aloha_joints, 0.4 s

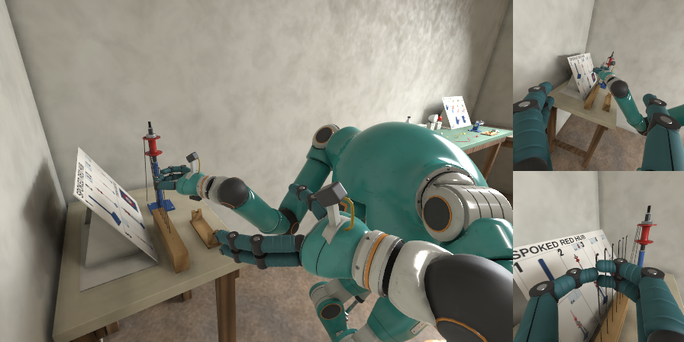R joints 72 -7 -12 97 -75 -81 133, 653 -139 247, 78 -63 -2, -63 -78 1, 0, tips 0 -9 130, 12 5 131, -12 5 131. L joints 35 57 40 128 -68 64 -96, 450 239 329, 51 -85 -11, -82 -52 21, 126, tips 0 75 145, 12 -74 147, -12 -74 147. Torso joints 326. Base. Camera 535 548 525, -20 -91 -37, -98 21 2
[0.619, 1.000, 0.701, 2.240, -1.195, 1.118, -1.671, 1.00, 0.000, 0.075, 0.145, 0.012, -0.074, 0.147, -0.012, -0.074, 0.147, 1.258, -0.124, -0.201, 1.701, -1.302, -1.405, 2.315, 0.00, 0.000, -0.009, 0.130, 0.012, 0.005, 0.131, -0.012, 0.005, 0.131, 0.326, 0.000, 0.000, 0.000]

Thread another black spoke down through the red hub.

[0.619, 1.000, 0.702, 2.240, -1.194, 1.118, -1.671, 1.00, 0.000, 0.075, 0.145, 0.012, -0.074, 0.147, -0.012, -0.074, 0.147, 1.261, -0.125, -0.207, 1.702, -1.311, -1.405, 2.320, 0.00, 0.000, -0.007, 0.128, 0.012, 0.002, 0.129, -0.012, 0.002, 0.129, 0.326, 0.000, 0.000, 0.000]
